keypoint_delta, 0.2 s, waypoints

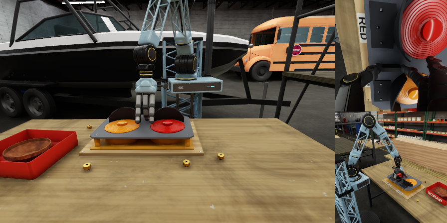R -101 265 775, 0 100 -7, -1 -7 -100, 45, tips 0 -35 175, 30 99 175, 0 34 178, -30 102 174. Base. Camera 341, 0 31 95, 100 1 0

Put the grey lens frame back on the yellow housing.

R500507501501499485501501513t500531489i500500500m500452478r500506495 B500500500
